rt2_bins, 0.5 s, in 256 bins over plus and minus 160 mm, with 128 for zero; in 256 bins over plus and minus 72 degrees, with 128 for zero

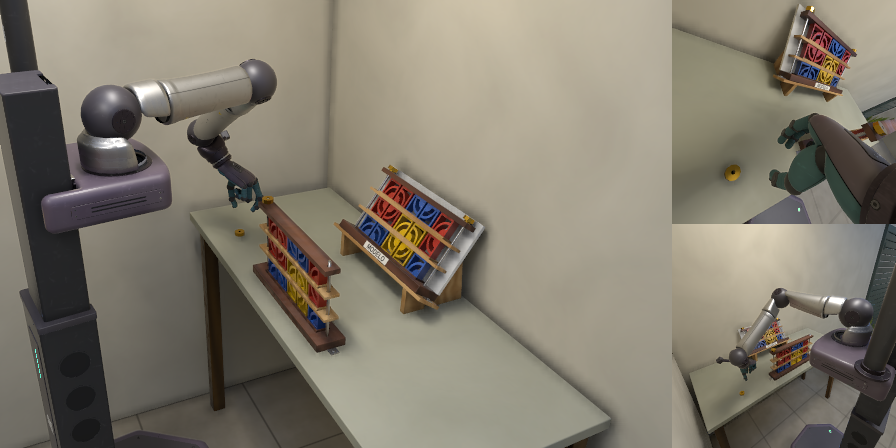R 478 254 122, -1 -1 -100, 68 -74 0, 41, tips 15 19 124, 24 75 126, 6 75 125, -10 40 66, -22 39 60. Base. Camera -317 -1326 960, 51 73 -45, 83 -56 4

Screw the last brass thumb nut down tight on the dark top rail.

0 132 155 79 129 127 152 145 128 128 128 128 128 128 128 128 128 128 128 128 128 128 128 128 128 128
